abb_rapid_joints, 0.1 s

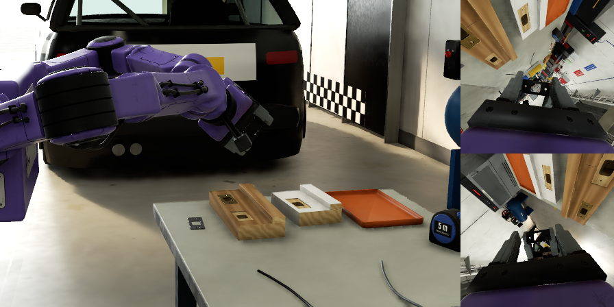R joints 121 56 67 121 75 29 140, 542 -57 1032, 58 67 -47, -65 2 -76, 71. L joints 106 47 79 112 77 28 133, 557 -5 1022, 50 -75 -44, 65 -2 76, 56. Torso joints 655. Camera 267 -1461 1316, 16 96 -22, 99 -16 1
T_ROB_R: MoveAbsJ [121.0,56.2,66.9,121.0,74.6,28.9,140.1], vmax, fine, tool0;
T_ROB_R: g_MoveTo 71.0;
T_ROB_L: MoveAbsJ [106.2,47.1,79.4,112.5,76.7,28.3,133.3], vmax, fine, tool0;
T_ROB_L: g_MoveTo 55.8;
Set_torso [655.4];

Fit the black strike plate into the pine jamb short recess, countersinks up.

T_ROB_R: MoveAbsJ [120.7,55.2,67.1,120.5,73.7,28.8,141.4], vmax, fine, tool0;
T_ROB_L: MoveAbsJ [106.2,47.2,79.4,112.5,76.7,28.3,133.2], vmax, fine, tool0;
T_ROB_L: g_MoveTo 45.8;
